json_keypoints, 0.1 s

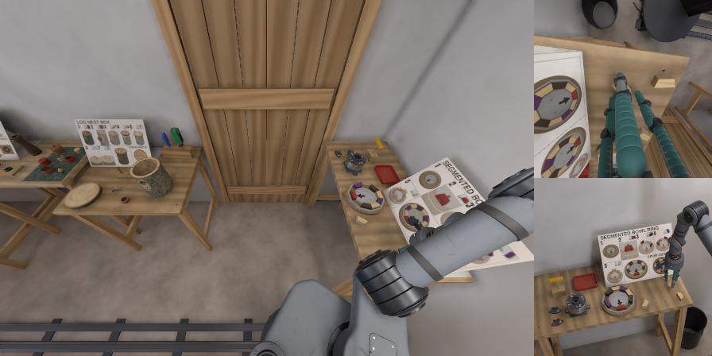R 482 -123 45, 1 0 -100, -100 10 -1, 49. Base. Camera 3 212 821, 52 35 -78, 57 -82 0
{"arm": {"points": [480.9, -123.0, 164.5, 515.7, -126.6, 44.7, 447.5, -120.0, 44.3]}, "base": [0.0, 0.0, 0.000]}

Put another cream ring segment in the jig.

{"arm": {"points": [480.2, -123.3, 153.6, 514.8, -127.6, 33.8, 446.7, -119.4, 33.5]}, "base": [0.0, 0.1, 0.000]}
